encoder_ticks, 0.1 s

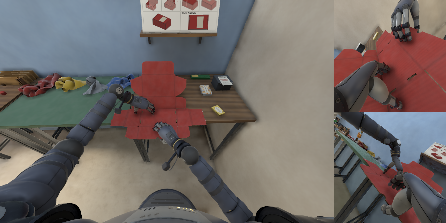R joints -3 14 -39 118 5 -32 5, 437 52 879, 47 40 -79, 61 50 62, 57, tips 15 11 124, 21 82 126, 4 83 125, -12 84 121, -27 86 109. L joints 44 29 -35 79 74 -78 -67, 589 152 885, 19 -1 -98, -3 100 -1, 94, tips 15 8 124, 21 -102 125, 4 -101 125, -13 -101 122, -28 -101 104. Torso joints 716. Base. Head 1 49. Camera 123 0 1426, 66 1 -75, 1 -100 0
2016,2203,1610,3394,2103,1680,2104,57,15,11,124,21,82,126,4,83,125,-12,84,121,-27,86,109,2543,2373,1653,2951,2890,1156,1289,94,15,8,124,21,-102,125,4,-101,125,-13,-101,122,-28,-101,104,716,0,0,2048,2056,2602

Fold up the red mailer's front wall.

2030,2201,1610,3382,2110,1678,2105,56,15,11,124,22,82,126,4,83,125,-12,83,121,-27,86,109,2535,2367,1647,2924,2885,1165,1271,79,21,0,126,22,-94,127,4,-100,125,-12,-101,122,-28,-101,104,715,0,0,2048,2054,2602
